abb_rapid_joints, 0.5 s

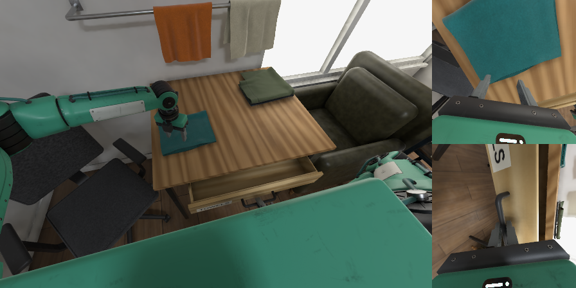R joints 34 54 -123 127 -46 -90 28, 281 -244 716, 82 0 -57, 57 -1 82, 12. L joints 85 21 -100 92 84 -78 41, 583 34 884, 0 0 -100, -51 -86 0, 60. Torso joints 653. Base. Head -14 54. Camera 125 -19 1434, 56 -14 -82, -25 -97 0
T_ROB_R: MoveAbsJ [33.6,53.8,-122.7,127.1,-45.8,-89.6,28.3], vmax, fine, tool0;
T_ROB_R: g_MoveTo 12.0;
T_ROB_L: MoveAbsJ [84.5,20.6,-100.4,91.7,83.9,-77.8,41.4], vmax, fine, tool0;
T_ROB_L: g_MoveTo 60.3;
Set_torso [653.2];
Set_base [0.0,0.0,0.0];
Set_head [-14.3,54.4];

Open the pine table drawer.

T_ROB_R: MoveAbsJ [27.7,54.8,-122.2,129.1,-47.4,-90.6,27.9], vmax, fine, tool0;
T_ROB_R: g_MoveTo 6.0;
T_ROB_L: MoveAbsJ [84.5,20.5,-100.4,91.6,83.9,-77.8,41.4], vmax, fine, tool0;
